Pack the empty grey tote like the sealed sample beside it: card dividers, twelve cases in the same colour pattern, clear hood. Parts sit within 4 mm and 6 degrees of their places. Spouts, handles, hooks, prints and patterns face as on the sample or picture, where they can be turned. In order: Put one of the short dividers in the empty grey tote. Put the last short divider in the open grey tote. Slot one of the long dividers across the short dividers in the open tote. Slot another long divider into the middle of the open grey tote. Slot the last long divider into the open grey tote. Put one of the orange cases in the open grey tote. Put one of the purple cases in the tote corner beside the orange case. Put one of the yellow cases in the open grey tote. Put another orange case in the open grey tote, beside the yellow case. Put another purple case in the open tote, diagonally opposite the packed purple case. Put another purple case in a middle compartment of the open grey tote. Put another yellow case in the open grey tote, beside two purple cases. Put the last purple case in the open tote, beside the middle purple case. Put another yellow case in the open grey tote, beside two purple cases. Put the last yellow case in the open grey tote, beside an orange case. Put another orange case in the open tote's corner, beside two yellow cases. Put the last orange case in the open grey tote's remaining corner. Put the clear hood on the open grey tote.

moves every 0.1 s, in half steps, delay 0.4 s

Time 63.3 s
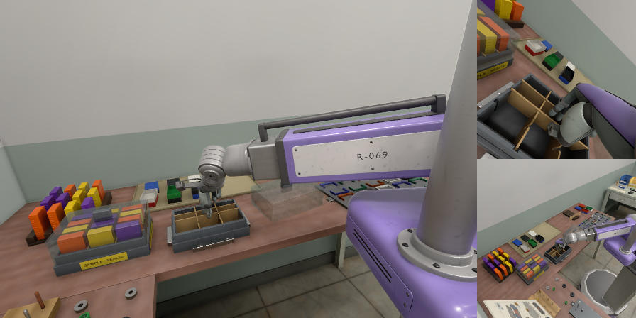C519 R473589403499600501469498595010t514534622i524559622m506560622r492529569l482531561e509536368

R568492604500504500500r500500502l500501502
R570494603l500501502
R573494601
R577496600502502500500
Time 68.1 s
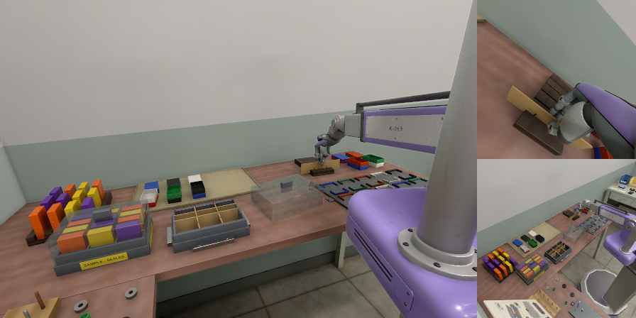C519 R594596503500600500480500598005t515538622i524560622m507556623r491531578l482533570e604542451

Rt500500499
Ri500502501
Ri500502501
Ri500498500
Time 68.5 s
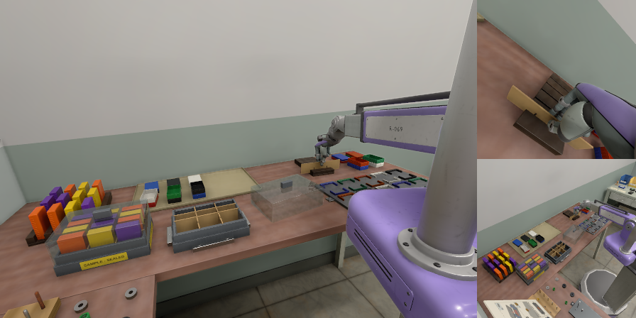C519 R594596503500600500480500598003t515538622i524557622m506555623r491531578l482533570e604542451

Ri500496499
Ri500496499
Rt500502499i499500500
Rt501507498i499499500m500496499r500500498l501499499
Rt501511496i499496499m500494497r500499496l501499496
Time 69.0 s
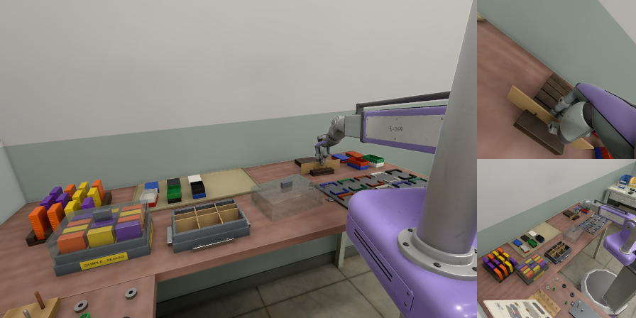C519 R594596503500600500480500598002t515538622i524555621m506554623r491531578l482533570e604542451

Rt502511496l502499496
Rt501511496i499495499m499493497r500499496l502499496
Rr500499496l501500496
R500494498t501509497i500497499m500495498r500499496l501499496
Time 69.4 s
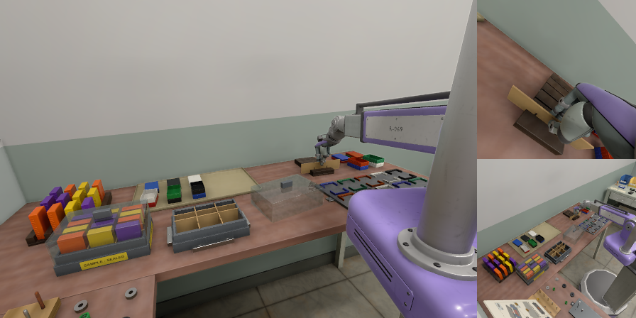C519 R594596503500600500480500598000t515540621i523554621m506554623r491531577l482532568e604542451

R500482498t501507498i500498500m500496498r500499496l501499496
R500464498t501506498r500499496l501500496
R502442498i500499500r500499496l500500498
R495426495t501505498r500500496
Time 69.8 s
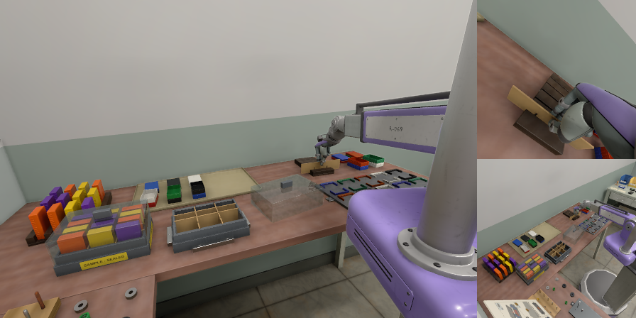C519 R594596503500600500480500598000t515540621i523553621m506554623r492529572l483531563e604542451

R476418487m500497498l500500501
R450422474m500497499l500501502
R420444463500498500500t500504499r500501499l500501503
R397466450r500501500
